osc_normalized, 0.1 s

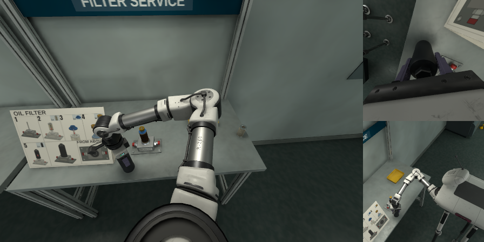R 608 234 86, 0 -1 -100, 81 59 0, 57. Base. Head -5 44. Camera 252 -7 665, 71 -6 -70, -9 -100 0

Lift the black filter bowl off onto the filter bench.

[0.000, 0.000, 0.000, 0.000, 0.000, 0.000, -0.45, 0.000, 0.000, 0.000, 0.000, 0.000]
